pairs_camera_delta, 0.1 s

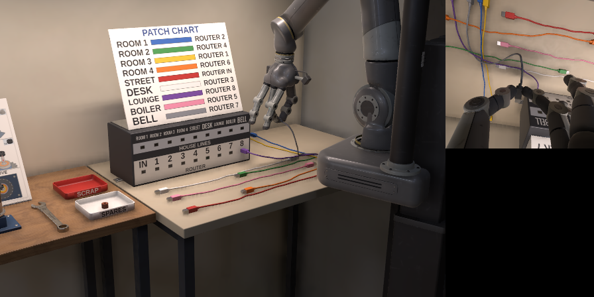R 183 -106 1824, -4 93 37, -73 22 -65, 8, tips 0 -18 175, 30 95 176, 0 13 177, -30 95 176. Base. Camera 604, 0 -96 -29

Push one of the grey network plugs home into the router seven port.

position x=-33 y=+39 z=-20 rotation rx=+0.0 ry=+0.2 rz=+0.1 grip=-8 thumb thumb_x=+0 thumb_y=+24 thumb_z=-12 index index_x=+0 index_y=+1 index_z=+0 middle middle_x=+0 middle_y=-36 middle_z=-21 ring ring_x=+0 ring_y=+1 ring_z=+0 | base forward=+0 left=+0 turn_left=+0.0
